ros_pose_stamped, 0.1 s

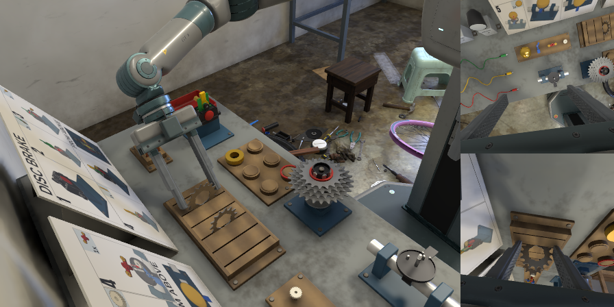R 764 -79 883, -7 63 -77, -99 -12 0, 67. L 589 343 1163, 0 0 -100, 0 -100 0, 128. Base. Camera 926 420 1430, -33 -68 -66, -86 50 -8
right_pose: {position: {x: 0.7636, y: -0.0785, z: 0.8832}, orientation: {x: -0.703, y: 0.625, z: 0.252, w: 0.226}}
right_gripper: {position: 0.0671}
left_pose: {position: {x: 0.5889, y: 0.3427, z: 1.1634}, orientation: {x: 1.000, y: 0.001, z: -0.001, w: 0.001}}
left_gripper: {position: 0.1280}
base: {forward: 0.0000, left: 0.0000, turn_left: 0.000}

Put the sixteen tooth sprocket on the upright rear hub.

right_pose: {position: {x: 0.7627, y: -0.0780, z: 0.8971}, orientation: {x: -0.708, y: 0.622, z: 0.248, w: 0.227}}
right_gripper: {position: 0.0588}
left_pose: {position: {x: 0.5890, y: 0.3424, z: 1.1634}, orientation: {x: 1.000, y: 0.001, z: -0.001, w: 0.000}}
base: {forward: -0.0002, left: 0.0000, turn_left: 0.000}
